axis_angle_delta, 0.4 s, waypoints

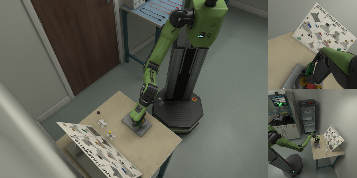R 580 -384 86, -2 -4 -100, 76 -65 1, 28, tips 15 17 124, 15 75 125, 6 45 63, -10 43 56. Camera 1101 -360 1075, -61 -5 -79, -5 100 -2

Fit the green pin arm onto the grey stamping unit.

position: 0.0 0.1 -0.5; rotation: 0.02 0.01 1.00 0.5; gripper: 1.4; thumb: 0.0 0.6 -0.1; index: 0.0 -0.5 0.0; middle: 0.0 0.0 0.0; ring: 0.0 0.0 0.0
